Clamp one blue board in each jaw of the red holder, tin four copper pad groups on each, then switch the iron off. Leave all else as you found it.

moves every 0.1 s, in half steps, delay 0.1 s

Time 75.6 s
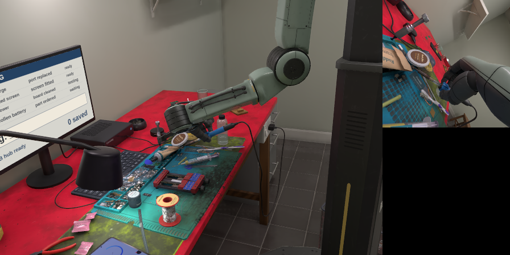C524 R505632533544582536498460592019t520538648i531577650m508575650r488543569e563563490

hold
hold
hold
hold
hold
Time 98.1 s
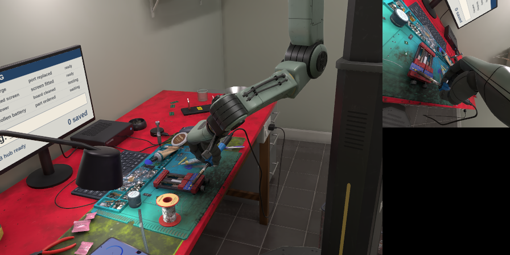C524 R506627480524590536429491570019t519539648i531577650m508575650r488543569e578563499

hold
hold
R500496500
R500492500
R508486499
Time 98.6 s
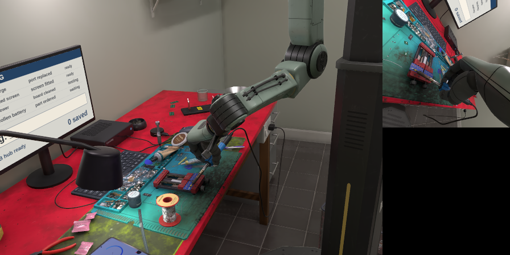C524 R506627480524590536429491570019t519539648i531577650m508575650r488543569e578563499

R523484499
R530484500
R527488500
R519492501
R507496500
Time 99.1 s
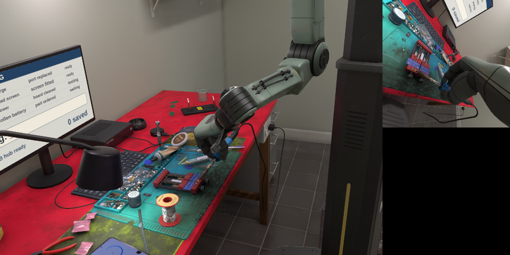C524 R512623480524590536429491570019t519539648i531577650m508575650r488543569e581562503

R501498498
hold
hold
hold
R495494516500504497500
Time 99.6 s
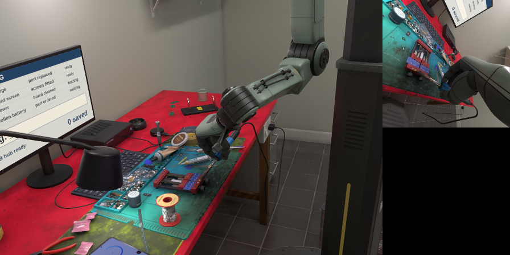C524 R512623480524590536429491570019t519539648i531577650m508575650r488543569e581562503

R493488534498508496500
R488482553497514493500
R485476568497518493500
R485474575497518493500
R488476578499518492500
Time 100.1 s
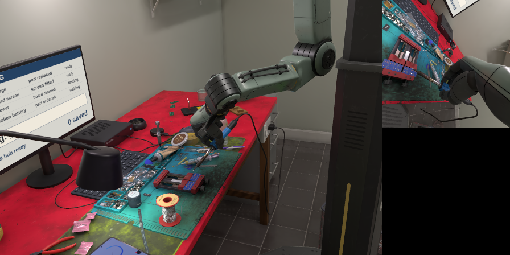C524 R510618493533590530437497578019t519539648i531577650m508575650r488543569e584562501

R490476579499518492500
R492474583500518493500
R495474585502518494500
R500476589501518496500
R505478592501516496500
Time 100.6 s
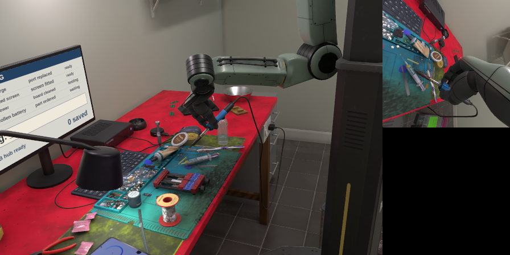C524 R508612515544587520452504588019t519539648i531577650m508575650r488543569e586562494

R511480594501516496500
R517482596501516498500
R521482597502516501500
R526484598502514501500
R531488597503512502500
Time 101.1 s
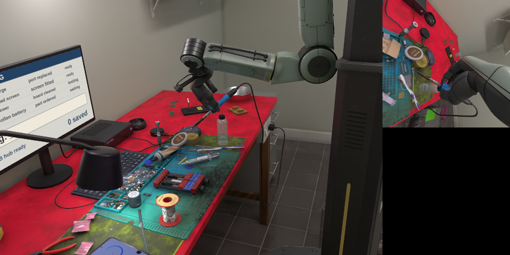C524 R513607541548587511467507594019t519539648i531577650m508575650r488543569e582562488

R535492595504510505500
R538494594503508507500
R538498594503508507500
R537500596501508508500
R537502596502506511500
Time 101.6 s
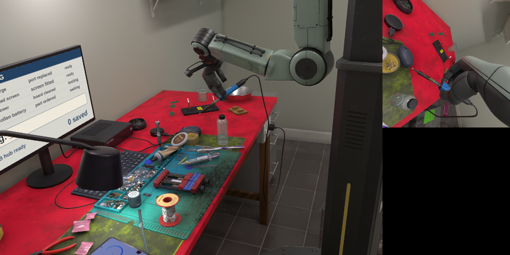C524 R524606569543590505477506597019t519539648i531577650m508575650r488543569e576563485

R533504598503506512500
R529508600502504514500
R521512604501502516500
R513516608501502518500
R497520606501502518500
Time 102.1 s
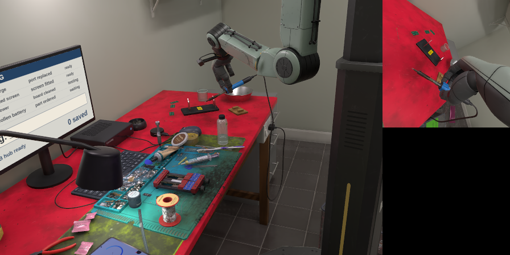C524 R530608594531595503481504598019t519539648i531577650m508575650r488543569e569563491

R479522604501502518500
R461524598500502520500
R447528590500500520500
R432528579500500520500
R424528571500500520500
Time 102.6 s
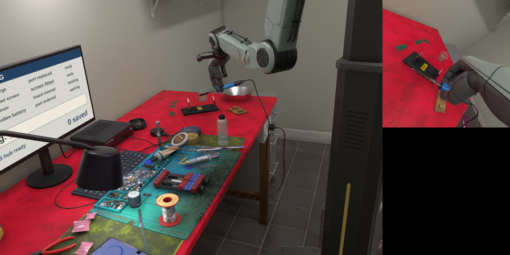C524 R521616621514599500482502598019t519539648i531577650m508575650r488543569e560561511

R418530562501500518500
R418530554500500517500
R433534541501498513500
R454536526503498510500
R475536511503500507500
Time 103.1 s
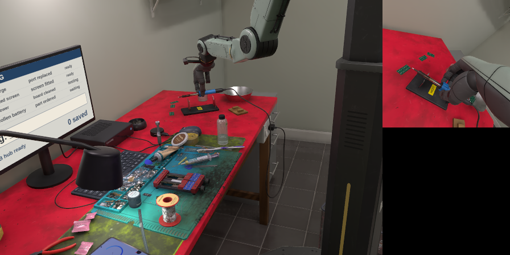C524 R502625635501600499482501598019t519539648i531577650m508575650r488543569e550553530

R488530503
R496524499
R497518498
R498512499
R498506499
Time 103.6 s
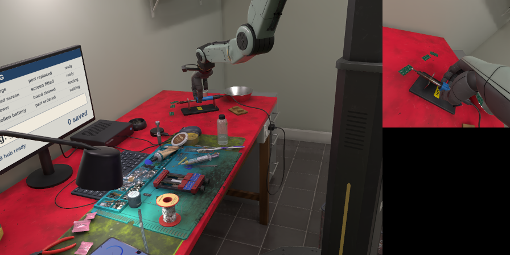C524 R499632636498600500482500598018t519539648i531577650m508575650r488543569e548551534

hold
hold
hold
hold
hold
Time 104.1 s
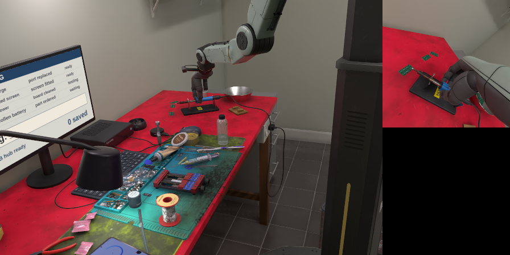C524 R499633636498600500482499598018t519539648i531577650m508575650r488543569e548551534

hold
Rt497487500i500505500m501505499r499502502
Rt497483501i500511502
R500502500t497480501i500511502m501505499r499502501
Rt497482499i502511501m501506499
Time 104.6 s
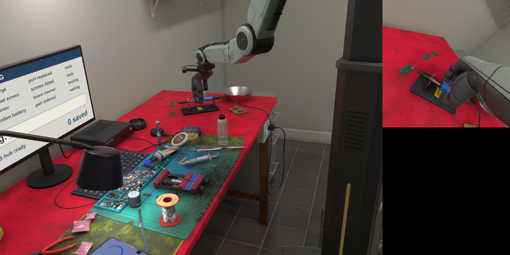C524 R499633636498600500482500598035t517527649i531584651m508579649r487545571e548551534

Rt498491499i501511501m499507500
Rt499497500i500511501m498508501
Rt499501500i498511500m497509501
Rt500502500i498512499m498508501
Ri499511499m499507500
